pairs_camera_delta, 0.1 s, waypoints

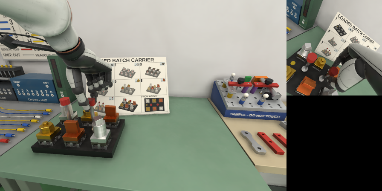R -184 23 469, 1 91 41, 10 -41 91, 18, tips 21 39 176, 23 93 178, 9 63 98, -14 59 88, -31 58 79. Base. Camera 1180, -1 -92 -40

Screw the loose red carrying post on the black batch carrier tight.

position x=+0 y=-1 z=+0 grip=-5 thumb thumb_x=-17 thumb_y=+5 thumb_z=+0 index index_x=+16 index_y=-5 index_z=+0 middle middle_x=+0 middle_y=+0 middle_z=+0 ring ring_x=+0 ring_y=+0 ring_z=+0 little little_x=+0 little_y=+0 little_z=-1 | base forward=+0 left=+1 turn_left=+0.0
